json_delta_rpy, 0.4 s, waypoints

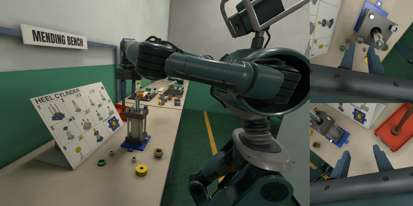R 468 -241 309, 45 45 -77, 71 -71 0, 49. L 521 58 256, 0 1 -100, -98 -20 0, 27. Base. Camera 255 674 430, 22 -93 -30, -97 -24 5

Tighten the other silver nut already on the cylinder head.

{"right": {"position": {"x": 0.0, "y": 0.1, "z": 0.0}}, "left": {"position": {"x": 3.0, "y": 3.0, "z": -48.6}, "rotation": {"roll": -0.1, "pitch": -0.3, "yaw": 26.4}}, "base": {"forward": -0.1, "left": 0.0, "turn_left": 0.0}}
